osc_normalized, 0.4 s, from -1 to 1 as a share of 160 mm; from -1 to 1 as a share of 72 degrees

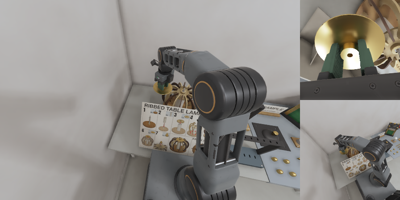R 490 184 271, 0 1 -100, 82 -57 0, 28. Base. Camera 14 179 737, 61 10 -79, 17 -99 0

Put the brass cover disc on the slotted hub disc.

[0.222, -0.603, 0.052, 0.001, -0.002, 0.024, 0.56, 0.000, 0.000, 0.000]
